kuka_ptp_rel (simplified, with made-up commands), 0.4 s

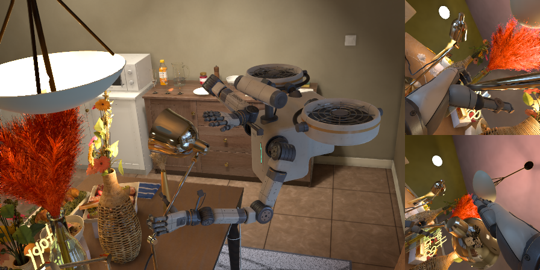R joints 140 7 -84 128 -134 95 -97, 344 113 582, 87 5 -49, 39 54 75, 28, tips 56 104 74, 27 141 100, 4 154 102, -18 145 97, -40 123 86. L joints 21 6 7 88 33 -9 55, 639 224 353, 82 -56 9, -53 -82 -20, 81, tips 76 13 107, 23 -81 105, 4 -84 111, -13 -78 106, -29 -72 92. Torso joints 635. Camera 760 1629 1311, -22 -88 -42, -96 27 -7

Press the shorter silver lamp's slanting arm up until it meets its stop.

R: PTP_REL {A1 -0.09, A2 0.00, A3 -0.12, A4 -0.12, A5 -0.11, A6 -0.14, A7 -0.05}
R: GRIP(28.1)
L: PTP_REL {A1 1.34, A2 -4.26, A3 4.39, A4 1.36, A5 -3.64, A6 -7.16, A7 -0.04}
L: GRIP(63.2)
L: SET_thumb({thumb_x 2.4, thumb_y -7.7, thumb_z 1.1})
